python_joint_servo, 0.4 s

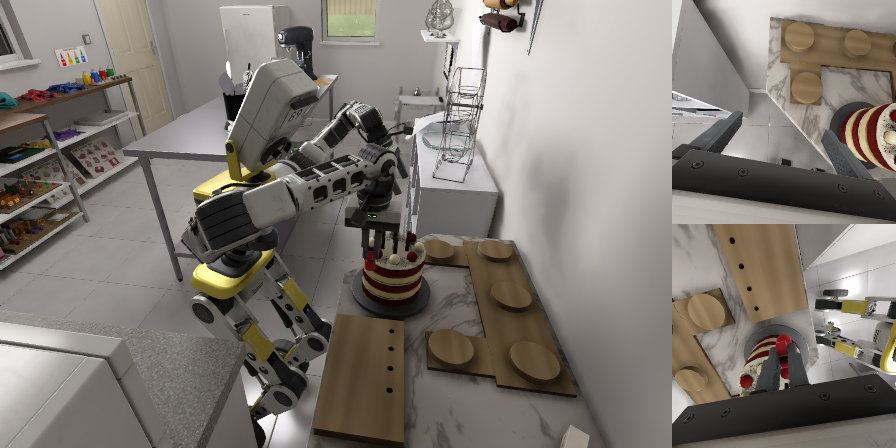R joints 132 30 -107 94 126 -95 -43, 411 -119 203, 0 0 -100, -98 -22 0, 12. L joints 151 67 -115 130 -80 88 64, 374 261 198, 50 5 -87, 9 -100 0, 110. Torso joints 309. Base. Camera 602 -732 676, -35 77 -53, 91 41 0
right.servo_j([2.309, 0.529, -1.863, 1.632, 2.203, -1.652, -0.758])
right.gripper.move(0.012)
left.servo_j([2.630, 1.176, -2.002, 2.271, -1.396, 1.537, 1.121])
left.gripper.move(0.110)
torso.move(0.309)
base.move(0.000, 0.000, 0.000)

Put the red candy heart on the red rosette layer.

right.servo_j([2.346, 0.272, -1.794, 1.274, 2.286, -1.799, -0.804])
right.gripper.move(0.010)
left.servo_j([2.629, 1.178, -2.003, 2.273, -1.398, 1.535, 1.121])
